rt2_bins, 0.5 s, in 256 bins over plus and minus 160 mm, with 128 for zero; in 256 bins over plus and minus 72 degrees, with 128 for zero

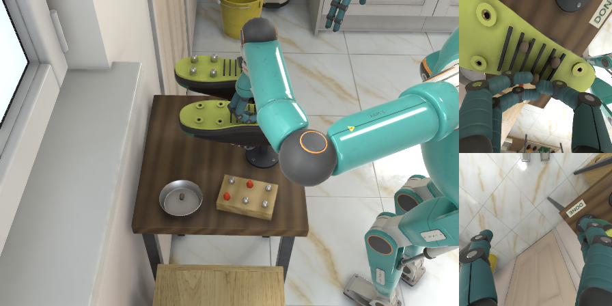R 420 -16 260, 0 0 -100, 0 100 0, 126, tips 0 -75 146, 12 74 147, -12 74 147. L 420 368 163, -1 0 -100, -47 -88 0, 0, tips 0 9 130, 12 -12 131, -12 0 127. Base. Camera -38 994 971, 41 -48 -77, -76 -65 1

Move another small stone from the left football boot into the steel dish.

0 128 128 128 128 128 128 0 128 128 128 128 128 128 128 128 128 128 128 135 128 128 128 255 128 128 128 128 128 128 128 128 128 128 128 128
